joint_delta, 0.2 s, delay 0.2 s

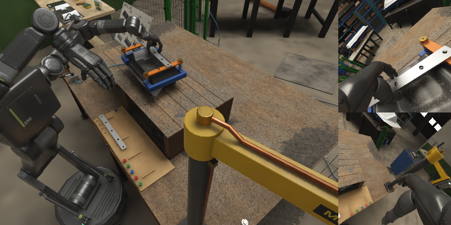R joints 130 3 -80 72 -90 101 -111, 431 71 639, 0 0 -100, 100 0 0, 96, tips 15 -12 123, 21 106 124, 4 106 125, -13 107 122, -28 104 102. L joints 40 99 -34 89 70 -71 48, 370 673 388, 0 0 -100, -63 -78 0, 42, tips 15 -18 125, 24 -75 126, 6 -75 125, -10 -40 65, -21 -39 59. Torso joints 380. Base. Camera 885 -399 1090, -27 63 -73, 94 33 -5

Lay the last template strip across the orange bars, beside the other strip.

L506491532494496465484499t500499500i500500500m500501500r500500501l500500501 B500500500
